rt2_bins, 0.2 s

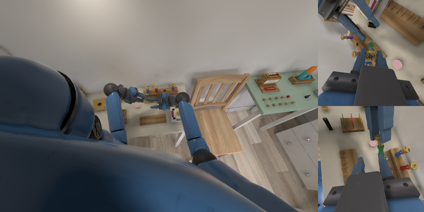R 442 229 914, -10 76 -64, 86 39 33, 39. L 441 300 930, 46 -51 -72, -62 40 -68, 29. Base. Camera 89 27 1643, 43 19 -88, 41 -91 0

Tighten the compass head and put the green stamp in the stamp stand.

0 122 120 123 127 122 126 150 156 116 132 133 150 146 189 128 128 128
